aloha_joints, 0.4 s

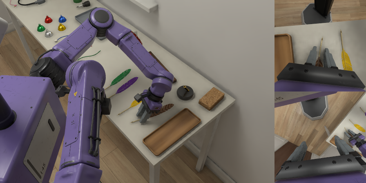R joints 121 11 100 106 84 117 -120, 288 56 303, 0 0 -100, 0 100 0, 94. L joints 117 63 40 106 94 90 -151, 385 297 17, -40 -21 -89, -47 88 0, 26. Torso joints 646. Camera 474 -368 965, -10 65 -76, 99 10 -4
[2.035, 1.095, 0.696, 1.850, 1.634, 1.574, -2.641, 0.28, 2.111, 0.200, 1.739, 1.855, 1.472, 2.046, -2.099, 1.00, 0.646]

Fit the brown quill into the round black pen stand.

[2.034, 1.095, 0.696, 1.849, 1.634, 1.574, -2.642, 0.00, 2.111, 0.200, 1.739, 1.855, 1.472, 2.045, -2.100, 1.00, 0.646]
